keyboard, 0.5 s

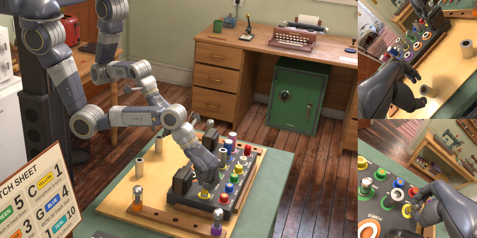R 130 809 1134, 2 100 -1, 87 -2 -49, 11, tips 14 33 124, 25 58 125, 5 60 124, -10 43 56, -22 42 51. L -26 809 1451, 0 100 0, -80 0 59, 41, tips 15 -19 124, 24 -75 125, 6 -75 125, -10 -40 66, -21 -39 59. Base. Camera 1754, 3 46 89, 100 -6 0

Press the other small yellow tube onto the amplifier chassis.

R> d3 r8 s1 x10 thumb -1 -6 4 index 0 4 1 middle 1 2 1 ring 0 1 -1
